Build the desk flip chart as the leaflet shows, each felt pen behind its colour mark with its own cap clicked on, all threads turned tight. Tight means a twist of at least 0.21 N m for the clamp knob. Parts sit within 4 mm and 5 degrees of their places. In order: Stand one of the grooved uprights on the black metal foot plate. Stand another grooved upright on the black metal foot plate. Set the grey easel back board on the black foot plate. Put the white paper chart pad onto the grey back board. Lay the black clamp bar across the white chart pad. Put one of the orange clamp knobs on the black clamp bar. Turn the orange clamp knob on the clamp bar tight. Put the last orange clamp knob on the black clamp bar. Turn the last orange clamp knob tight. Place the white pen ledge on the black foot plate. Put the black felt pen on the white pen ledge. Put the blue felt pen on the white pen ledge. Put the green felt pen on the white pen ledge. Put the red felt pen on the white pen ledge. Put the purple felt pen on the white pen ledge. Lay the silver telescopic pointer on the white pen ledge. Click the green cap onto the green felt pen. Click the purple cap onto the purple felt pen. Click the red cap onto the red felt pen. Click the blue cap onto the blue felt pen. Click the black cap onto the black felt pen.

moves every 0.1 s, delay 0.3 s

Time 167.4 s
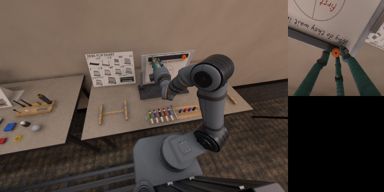C553 R516604401483500599467594495038e547553305

R500500499510500447500
R499500500509500446500e500500499
R500501501509501446500
R501499499510500446500
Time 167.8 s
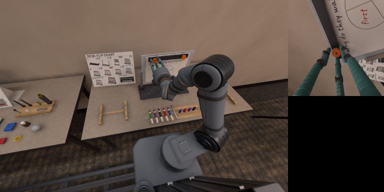C553 R516603401483500599556582510038e547552306

R500500500509500450500
R499500501506500469500
hold
hold
